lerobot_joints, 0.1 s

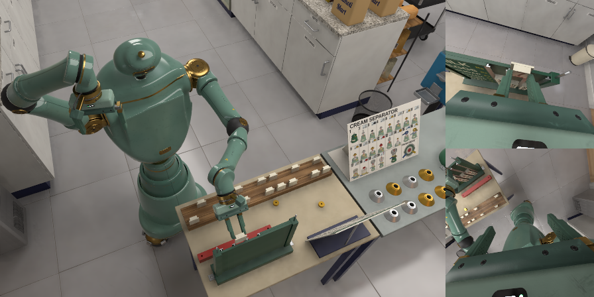R joints 170 33 -117 82 -100 153 -173, 338 -221 633, 5 -1 -100, -43 -90 -2, 110. L joints 80 7 -62 66 58 -84 67, 705 22 274, 70 -12 -70, -17 -99 0, 31. Torso joints 351. Base. Camera 1067 -272 1364, -51 33 -79, 54 84 0
{"right_j1.pos": 170.0, "right_j2.pos": 33.4, "right_j3.pos": -117.1, "right_j4.pos": 82.3, "right_j5.pos": -100.5, "right_j6.pos": 153.1, "right_j7.pos": -172.6, "right_grip.pos": 100, "left_j1.pos": 79.6, "left_j2.pos": 6.5, "left_j3.pos": -61.8, "left_j4.pos": 66.0, "left_j5.pos": 57.5, "left_j6.pos": -84.4, "left_j7.pos": 67.1, "left_grip.pos": 28, "t1.pos": 350.9, "forward.pos": 0.0, "left.pos": 0.0, "turn_left.pos": 0.0}

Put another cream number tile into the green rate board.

{"right_j1.pos": 170.0, "right_j2.pos": 33.4, "right_j3.pos": -117.1, "right_j4.pos": 82.3, "right_j5.pos": -100.5, "right_j6.pos": 153.2, "right_j7.pos": -172.6, "right_grip.pos": 100, "left_j1.pos": 77.7, "left_j2.pos": 6.8, "left_j3.pos": -62.5, "left_j4.pos": 65.9, "left_j5.pos": 55.5, "left_j6.pos": -82.1, "left_j7.pos": 66.9, "left_grip.pos": 18, "t1.pos": 350.8, "forward.pos": 0.0, "left.pos": -0.1, "turn_left.pos": 0.0}
